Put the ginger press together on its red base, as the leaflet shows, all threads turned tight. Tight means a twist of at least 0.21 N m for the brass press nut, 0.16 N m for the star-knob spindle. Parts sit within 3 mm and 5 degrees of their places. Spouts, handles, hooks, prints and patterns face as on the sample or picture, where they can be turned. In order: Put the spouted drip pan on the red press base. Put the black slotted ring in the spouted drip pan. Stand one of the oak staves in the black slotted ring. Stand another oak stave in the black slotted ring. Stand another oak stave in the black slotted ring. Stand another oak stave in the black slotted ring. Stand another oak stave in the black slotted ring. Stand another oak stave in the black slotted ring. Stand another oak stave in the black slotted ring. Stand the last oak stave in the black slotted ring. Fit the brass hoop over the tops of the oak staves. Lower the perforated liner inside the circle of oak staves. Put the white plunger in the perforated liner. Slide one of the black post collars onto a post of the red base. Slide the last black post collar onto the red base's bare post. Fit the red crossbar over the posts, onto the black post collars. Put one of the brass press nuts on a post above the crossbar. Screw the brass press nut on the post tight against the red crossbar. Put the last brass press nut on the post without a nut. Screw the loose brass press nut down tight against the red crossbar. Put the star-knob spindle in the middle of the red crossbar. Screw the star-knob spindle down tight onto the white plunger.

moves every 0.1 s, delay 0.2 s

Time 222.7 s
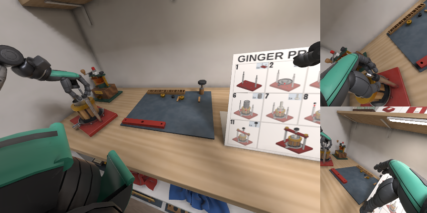C535 R547523275452577541486447584096t515488623i521606624m504606625r487607622l472604602e606540168 L405544356497600507469506405027t515473624i524431625m506432625r490458558l478459552e384548265 E546526

L500497500t500501500r500501505
L501494500t500503500i500498500m500498500l500501504
L507494503500499500500l500500502
L514497506500497500500l500500501
L525501510500494500500m500499500r500500501e500496510
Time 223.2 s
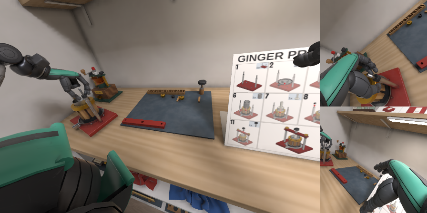C535 R547523275452577541486447584096t515488623i521606624m504606625r487607622l472604602e606540168 L406542356497600507469506405031t515476624i524430626m506431625r490460565l478461559e383547266 E546526

L534506513499492499500e501495516
L541511517499491499500
L546516520499490500500
L549518520499489500500
L550518520500489499500e507488532
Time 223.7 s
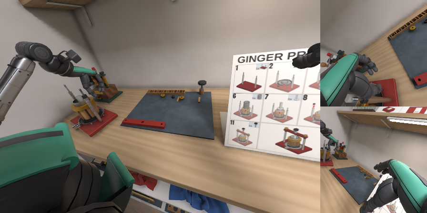C535 R547524275452577541486447584096t515488623i521606624m504606625r487607622l472604602e606540168 L425547364497600505483505402032t515477624i524430626m506430625r490460566l478461559e384543275 E546526

L549518520500489499500e512490539
L549518520500489499500
L549518520499489499500
L549518520499489499500
L550518520500489500500
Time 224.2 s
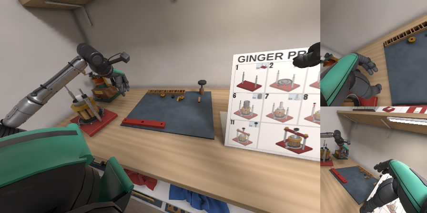C535 R547523275452577541486447584096t515488623i521606624m504606625r487607622l472604602e606540168 L451557374497600503503503400032t515477624i524430626m506430625r490460566l478461559e391536295 E546526

L549518520500489500500
L549518520500489499500
L549518520500489499500
L549518519500489499500
L549518519500489499500
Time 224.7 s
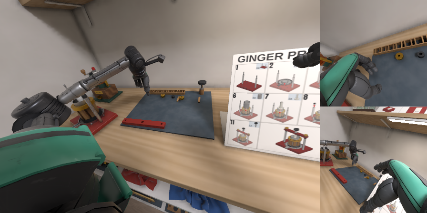C535 R547523275452577541486447584096t515488623i521606624m504606625r487607622l472604602e606540168 L477567385498600502523502403032t515477624i524430626m506430625r490460566l478461559e410535319 E546526

L548518519500490499500e549503527
L545518517500491499500e549502522
L538516515501492499500e541503515
L529516511500494499500
L517512507500496499500
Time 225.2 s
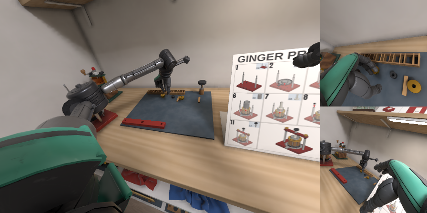C535 R547523275452577541486447584096t515488623i521606624m504606625r487607622l472604602e606540168 L501577394499600500540501408032t515477624i524430626m506430625r490460566l478461559e435538332 E546526

L509508503
L503504501
L501501500501500500500
hold
hold
